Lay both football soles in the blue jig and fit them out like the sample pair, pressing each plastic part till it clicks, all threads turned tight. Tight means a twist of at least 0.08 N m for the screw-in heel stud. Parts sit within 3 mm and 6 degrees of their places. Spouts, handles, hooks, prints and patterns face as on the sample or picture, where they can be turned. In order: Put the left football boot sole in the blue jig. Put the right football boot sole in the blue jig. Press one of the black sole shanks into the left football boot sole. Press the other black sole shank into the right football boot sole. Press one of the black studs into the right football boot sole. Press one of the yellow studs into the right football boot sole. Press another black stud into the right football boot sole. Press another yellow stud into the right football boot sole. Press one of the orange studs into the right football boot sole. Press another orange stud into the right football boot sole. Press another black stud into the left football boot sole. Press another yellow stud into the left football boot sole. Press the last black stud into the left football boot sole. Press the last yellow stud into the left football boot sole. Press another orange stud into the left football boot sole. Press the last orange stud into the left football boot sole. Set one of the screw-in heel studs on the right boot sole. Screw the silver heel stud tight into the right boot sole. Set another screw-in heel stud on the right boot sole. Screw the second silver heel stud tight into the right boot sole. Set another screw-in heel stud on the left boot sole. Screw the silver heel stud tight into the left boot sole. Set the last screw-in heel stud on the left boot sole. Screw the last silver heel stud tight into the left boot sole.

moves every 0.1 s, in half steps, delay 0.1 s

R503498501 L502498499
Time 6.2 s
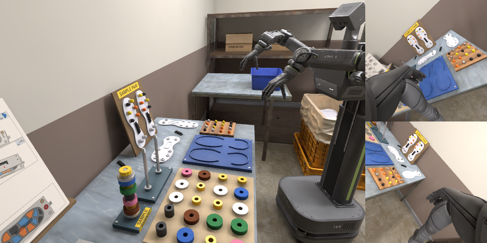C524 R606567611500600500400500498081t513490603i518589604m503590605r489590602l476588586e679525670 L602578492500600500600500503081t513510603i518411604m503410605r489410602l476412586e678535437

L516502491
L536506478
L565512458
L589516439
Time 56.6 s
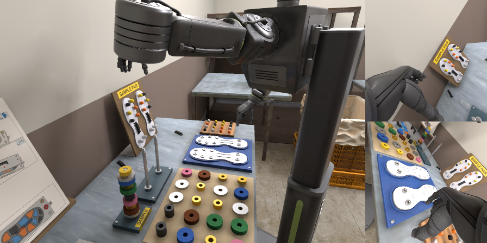C524 R571616509499600506404501472040t513503605i513575605m505536562r491534555l482533550e652532543 L459534444500600500576500435081t513510603i518411604m503410605r489410602l476412586e484501354

R328508556496568502500e391612491
R328508556496570502500e379608483
R328508556497572503500e367602475
R328508556499572503500
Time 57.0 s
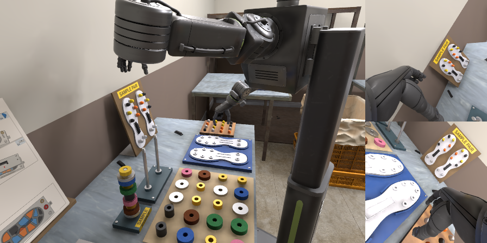C524 R544618518501600504400501508039t513504604i513575605m505536562r491534555l482533550e636550542 L459533444500600500576500435081t513510603i518411604m503410605r489410602l476412586e484501353

R328508556499570503500
R330510555497568503500
R332512554497566503500
R337520552499564503500e331530434
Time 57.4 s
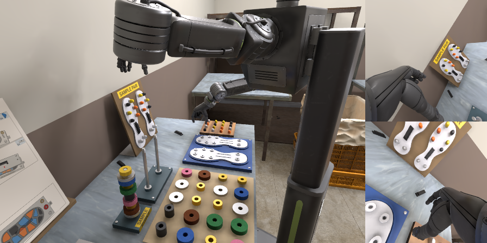C524 R516620527502600501410501544039t513504604i513575605m505536562r491534555l482533550e613564537 L459534444500600500576500435081t513510603i518411604m503410605r489410602l476412586e484501353

R354536546500558504500e338514429
R380552540502548504500e358502429
R422564526502534504500
R456562515502522504500
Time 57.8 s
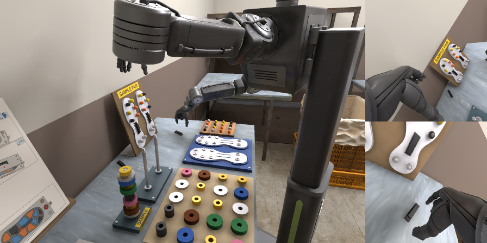C524 R493626534501600499428501569039t513504604i513575605m505536562r491534555l482533550e587567526 L459534444500600500576500435081t513510603i518411604m503410605r489410602l476412586e484501353

R484548507
R495532504503506501500
hold
hold
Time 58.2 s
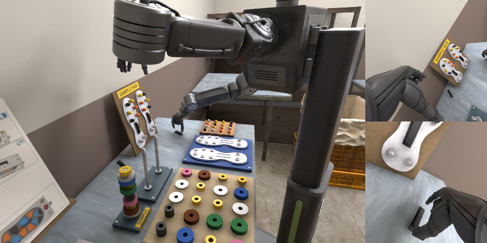C524 R489634536500600499433500574039t513504604i513575605m505536562r491534555l482533550e578568520 L459534444500600500576500435081t513510603i518411604m503410605r489410602l476412586e484501353

hold
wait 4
R505498502
hold
hold
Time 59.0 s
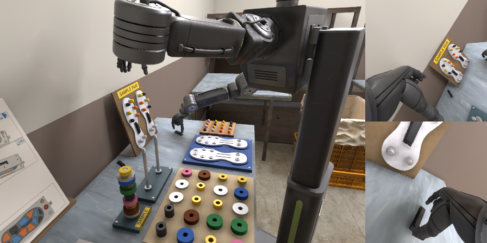C524 R489635536500600500433500574039t513504604i513575605m505536562r491534555l482533550e578568519 L459534444500600500576500435081t513510603i518411604m503410605r489410602l476412586e484501353

hold
R506504504
R508510508499500503500
R508516508
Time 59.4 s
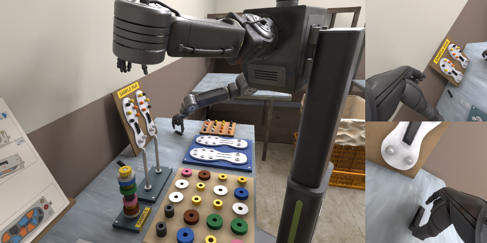C524 R490635536500600500433500574039t513504604i513575605m505536562r491534555l482533550e578568519 L459534444500600500576500435081t513510603i518411604m503410605r489410602l476412586e484501353

R506518504t500502500i500498500
R504516500t500503500i500495500
R502512499t500501500i500498500
R502508499
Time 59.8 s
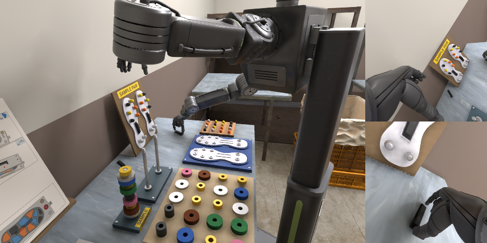C524 R490638537499600500433500574035t513506604i513572605m505536562r491534555l482533550e578568519 L459534444500600500576500435081t513510603i518411604m503410605r489410602l476412586e484501353

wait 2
Rt500502500i499497500
Rt500504500i499495500
Ri500495500
Rt500505500i501500500
Ri500501500
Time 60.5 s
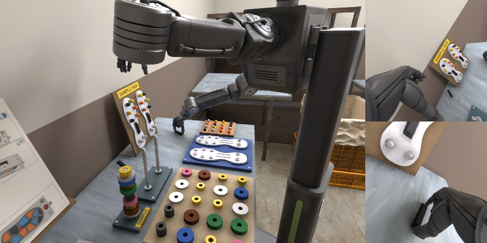C524 R490638537499600500433500574034t512507604i513570605m505536562r491534555l482533550e578568518 L459534444500600500576500435081t513510603i518411604m503410605r489410602l476412586e484501353

hold
Rt501505500
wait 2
Rt500505500
Rt500505500
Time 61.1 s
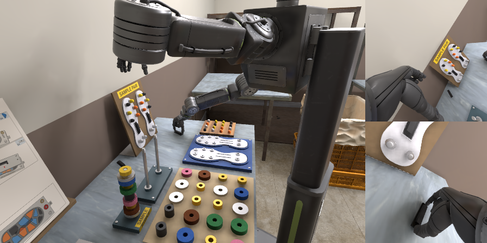C524 R490638537499600500433500574033t512509604i512572605m505536562r491534555l482533550e578568518 L459534444500600500576500435081t513510603i518411604m503410605r489410602l476412586e484501353

hold
Ri500499500
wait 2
Ri501495500
Rt501508499i501490500m500500498r500500498l500501499
Rt501513499i501486500m500500497l501500498
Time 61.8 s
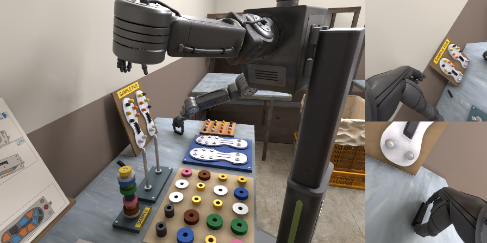C524 R490638537499600500433500574031t512510604i512572605m505536562r491534555l482533550e578568518 L459534444500600500576500435081t513510603i518411604m503410605r489410602l476412586e484501353

Rt501513498i501488499r500500497
R504502500i501488499m500500497l501500498
Rt501511499r500500498l500500498
Rm500500497r500500498l500500498
hold
Rm500500497r500500498l500500498
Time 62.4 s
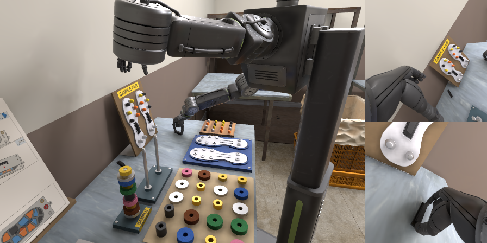C524 R490638537499600500433500574027t513513604i513569605m505537557r492534551l482533546e578568518 L459534444500600500576500435081t513510603i518411604m503410605r489410602l476412586e484501353

hold
R503500501m500500498r500500498l500501498
R503494501
R504478500m500501498r500501498
R507456497
R525436487500494500500
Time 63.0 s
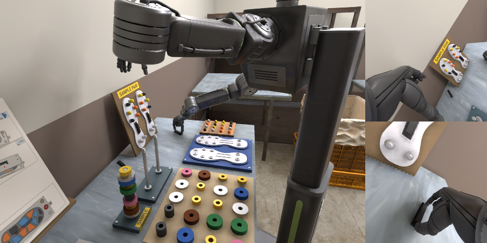C524 R490638537499600500433500574027t513513604i513569605m505537554r492534549l482534544e578568519 L459534444500600500576500435081t513510603i518411604m503410605r489410602l476412586e484501353

R552422469500486500500e570502546
R583428450500478500500e599504551
R610446432500472500500e619506546
R629470420500468500500e627506536
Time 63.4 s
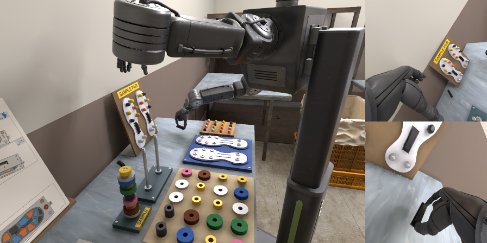C524 R496627533499600500429499570028t513513605i513569605m505538553r492534548l482534544e588569525 L459534444500600500576500435081t513510603i518411604m503410605r489410602l476412586e484501353

R638484411500464500500e630500528
R643492409499462498500e629492524
R643496409497460499500e624484520
R643498409497462499500e620476515
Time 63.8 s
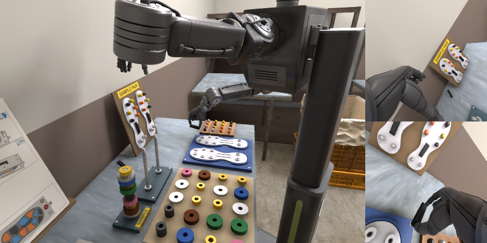C524 R516623520499600501417498556028t513513605i513569605m505538553r492534548l482534544e609569530 L459534444500600500576500435081t513510603i518411604m503410605r489410602l476412586e484501353

R643500409497462499500e616470510
R636504412497466499500e605470504
R625510421499470498500e591472499
R602522433500476500500e572478495
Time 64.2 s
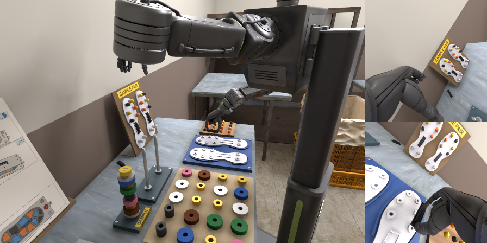C524 R538623506499600500408499538028t513513605i513569605m505538553r492534548l482534544e627566532 L459534444500600500576500435081t513510603i518411604m503410605r489410602l476412586e484501353

R573534453500482500500
R546536471
R524532485
R510520493
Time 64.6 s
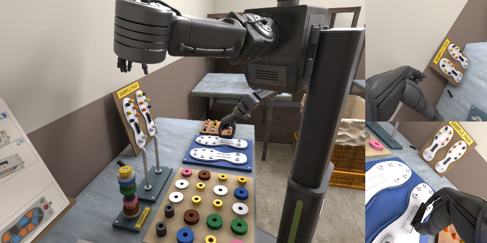C524 R551626498499600500404499528028t513513605i513569605m505538553r492534548l482534544e637563530 L459533444500600500576500435081t513510603i518411604m503410605r489410602l476412586e484501353

R505512498
hold
hold
hold
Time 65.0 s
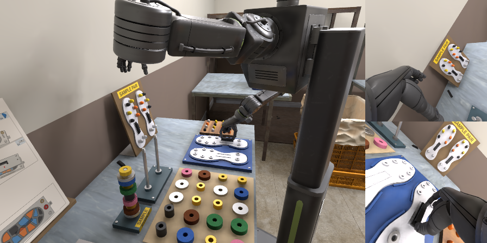C524 R553630497499600500404499527028t513513605i513569605m505538553r492534548l482534544e637564529 L459534444500600500576500435081t513510603i518411604m503410605r489410602l476412586e484501353

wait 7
R501500497
hold
hold
hold
hold
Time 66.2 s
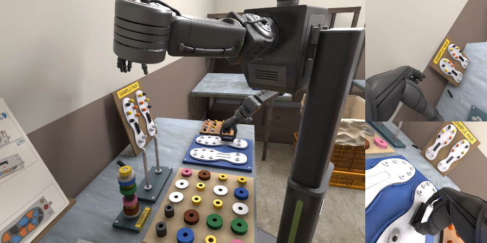C524 R553630496499600500404499527028t513513605i513569605m505538553r492534548l482534544e637564529 L459534444500600500576500435081t513510603i518411604m503410605r489410602l476412586e484501353

R498498501500498500500t501514498i501486499r500501499l500501499
R496498502500496500500i501485498
R496502502
R498504501r500501500
R500508500
